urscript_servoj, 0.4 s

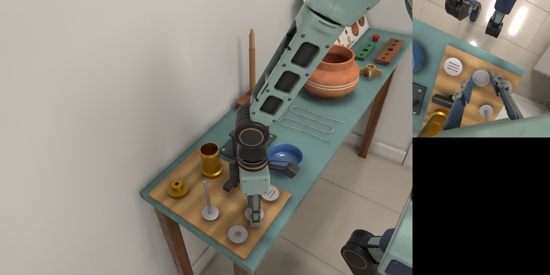R joints -16 28 8 126 -9 27 -8, 384 151 39, 0 -1 -100, -64 77 0, 46. Torso joints 292. Base. Camera 123 541 724, 52 -52 -67, -77 -63 -11
servoj([-0.2828, 0.4955, 0.1413, 2.1918, -0.1606, 0.4685, -0.1403])
rq_move(171)
set_torso([0.292])
set_base([0.000, 0.000, 0.0000])

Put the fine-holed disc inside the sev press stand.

servoj([-0.1069, 0.4143, 0.2083, 2.1341, -0.1510, 0.6062, -0.4092])
rq_move(181)
